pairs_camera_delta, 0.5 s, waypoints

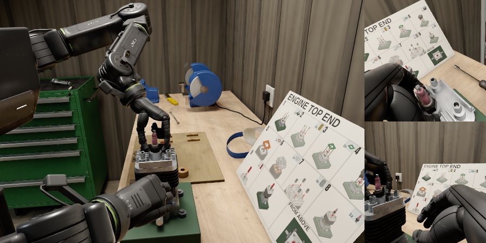R -63 130 476, -2 31 95, 85 -49 18, 11, tips 13 27 105, 18 51 105, 3 51 105, -10 52 102, -23 53 92. L -63 58 604, 0 100 2, -99 0 11, 17, tips 12 -20 104, 14 -61 106, 5 -37 62, -8 -34 55, -18 -33 50. Base. Camera 462, -4 -94 -35

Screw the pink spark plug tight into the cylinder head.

R: position x=+0 y=+0 z=+0 index index_x=+0 index_y=+1 index_z=+0 middle middle_x=+0 middle_y=+0 middle_z=+0 ring ring_x=+0 ring_y=+0 ring_z=+0 little little_x=+0 little_y=+0 little_z=+0 | L: position x=+1 y=-1 z=-1 rotation rx=-0.9 ry=-18.6 rz=-8.7 grip=-1 thumb thumb_x=+1 thumb_y=+0 thumb_z=+0 index index_x=-1 index_y=+3 index_z=-1 middle middle_x=+0 middle_y=+0 middle_z=+0 ring ring_x=+0 ring_y=+0 ring_z=+0 little little_x=+0 little_y=+0 little_z=+0 | base forward=+0 left=+0 turn_left=+0.0
